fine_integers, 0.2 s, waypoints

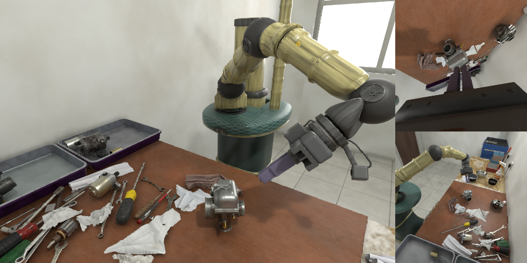R 534 360 162, 40 -61 -68, 91 31 27, 6. Camera 924 500 437, -71 -57 -41, -61 79 -3
53448,36050,16169,14712,18239,-3075,621

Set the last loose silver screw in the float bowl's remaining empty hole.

54362,35397,13502,10674,20629,-4799,392
